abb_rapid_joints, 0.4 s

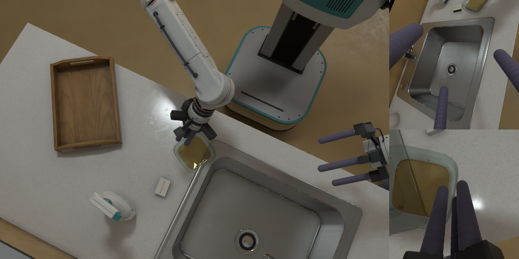R joints 109 45 65 110 42 84 16, 678 -205 75, 49 -15 -86, 41 -83 38, 17. L joints 143 70 44 121 113 37 -47, 609 172 266, 50 -67 -55, -86 -42 -28, 116. Torso joints 760. Camera 869 -84 1158, -21 -9 -97, -44 90 1
T_ROB_R: MoveAbsJ [108.7,45.1,64.7,109.9,42.1,83.6,15.5], vmax, fine, tool0;
T_ROB_R: g_MoveTo 16.8;
T_ROB_L: MoveAbsJ [143.4,69.5,44.5,120.7,112.6,36.5,-47.2], vmax, fine, tool0;
T_ROB_L: g_MoveTo 116.0;
Set_torso [759.7];

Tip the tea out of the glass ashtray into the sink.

T_ROB_R: MoveAbsJ [106.3,41.7,67.2,101.5,48.2,74.0,3.5], vmax, fine, tool0;
T_ROB_R: g_MoveTo 7.4;
T_ROB_L: MoveAbsJ [143.5,69.6,44.5,120.7,112.6,36.5,-47.2], vmax, fine, tool0;
